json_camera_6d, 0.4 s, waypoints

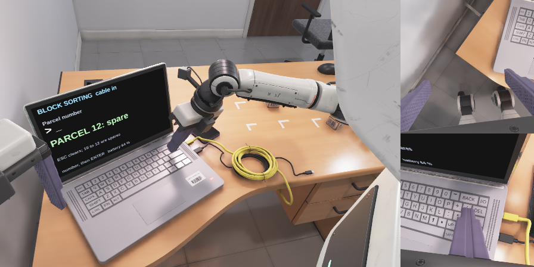R -74 34 768, -47 58 66, 67 -25 70, 0. L -259 144 397, -10 72 69, 51 -56 66, 128. Camera 1360, 10 -72 -69
{"right": {"position": [-0.074, 0.034, 0.768], "rotation": [-0.567, -0.777, 0.272, 0.673, -0.247, 0.697], "gripper": 0.000}, "left": {"position": [-0.259, 0.144, 0.397], "rotation": [-0.856, -0.416, 0.306, 0.506, -0.558, 0.657], "gripper": 0.128}}

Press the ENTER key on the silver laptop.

{"right": {"position": [-0.071, 0.025, 0.758], "rotation": [-0.567, -0.777, 0.273, 0.673, -0.247, 0.697], "gripper": 0.040}, "left": {"position": [-0.259, 0.143, 0.397], "rotation": [-0.856, -0.416, 0.306, 0.506, -0.558, 0.658], "gripper": 0.128}}
